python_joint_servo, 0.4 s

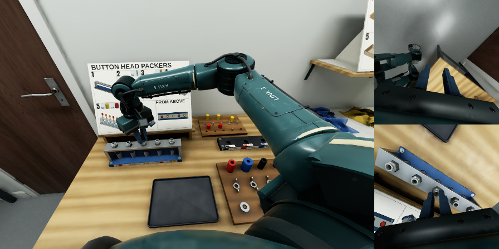R joints 100 21 -105 82 -80 81 39, 515 -83 116, 1 -2 -100, -34 94 -2, 12. L joints 143 77 -123 125 -71 99 -44, 330 330 238, 0 1 -100, 100 0 0, 29. Torso joints 373. Base. Head -30 39. Camera 103 -43 492, 67 -39 -63, -51 -86 0
right.servo_j([1.740, 0.366, -1.833, 1.430, -1.404, 1.407, 0.685])
right.gripper.move(0.012)
left.servo_j([2.498, 1.345, -2.150, 2.178, -1.236, 1.736, -0.772])
left.gripper.move(0.029)
torso.move(0.373)
base.move(0.000, 0.000, 0.000)
head.move(-0.530, 0.680)

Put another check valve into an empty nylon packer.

right.servo_j([1.765, 0.391, -1.822, 1.455, -1.391, 1.429, 0.684])
right.gripper.move(0.015)
